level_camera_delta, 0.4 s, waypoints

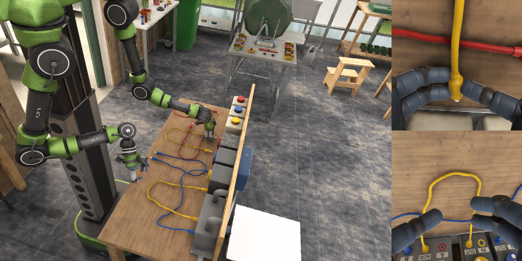R -168 956 733, 35 94 2, 16 -8 98, 30, tips 0 -24 130, 12 23 131, -12 23 131. L 181 1068 1129, 24 97 -8, 29 0 96, 7, tips 0 12 126, 12 -13 129, -12 -12 130. Base. Camera 1895, 5 67 74, 100 -8 0

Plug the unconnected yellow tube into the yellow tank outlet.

R499500500t500500500i500500500m500500500 L501455487499509494493t500488495i500514492m500513492 B500500500
